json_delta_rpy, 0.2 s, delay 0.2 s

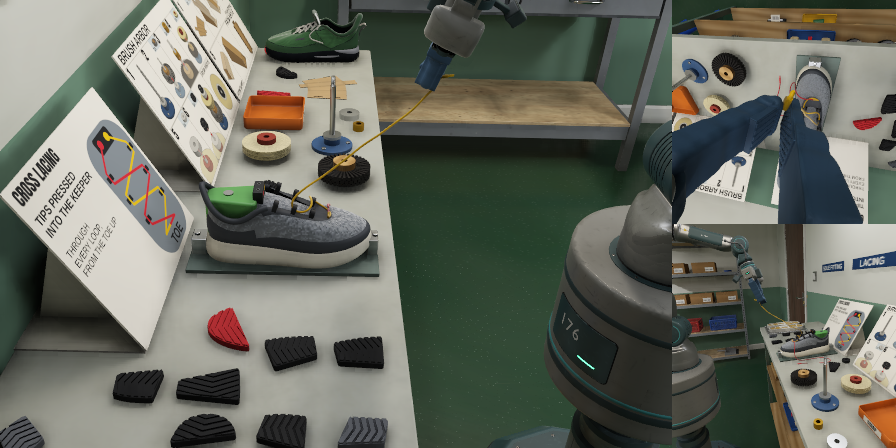R 395 -192 1152, 20 -28 -94, 60 79 -11, 4. Base. Camera 849 650 1502, -29 -79 -54, -94 34 2

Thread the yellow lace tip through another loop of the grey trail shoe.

{"arm": {"position": {"x": -11.6, "y": 3.7, "z": -35.9}, "rotation": {"roll": -6.1, "pitch": 11.8, "yaw": 6.1}, "grip": 0.05}}
